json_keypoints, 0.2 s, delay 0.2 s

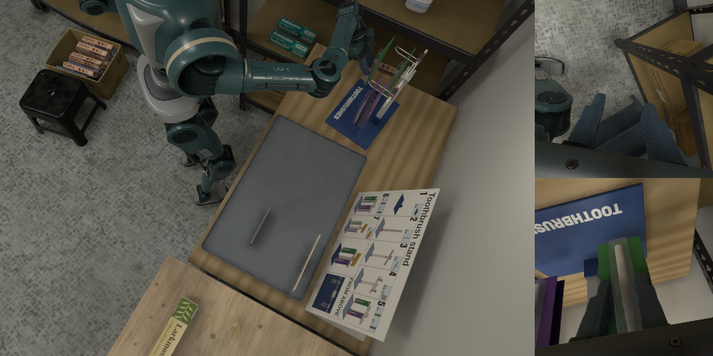R 619 -192 979, 33 -55 -77, 85 52 0, 25. L 163 308 750, 31 6 -95, 95 6 31, 40. Base. Camera -58 -775 2002, 19 30 -94, 93 -36 7
{"right": {"points": [579.1, -126.9, 1071.1, 599.6, -204.2, 978.8, 638.1, -180.7, 978.7]}, "left": {"points": [126.1, 301.0, 864.4, 191.8, 309.6, 759.9, 134.7, 306.3, 741.1]}, "base": [0.0, 0.0, 0.000]}

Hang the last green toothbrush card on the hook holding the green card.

{"right": {"points": [597.8, -145.3, 1072.7, 620.2, -223.8, 982.1, 656.9, -201.5, 982.0]}, "base": [0.0, 0.1, 0.000]}
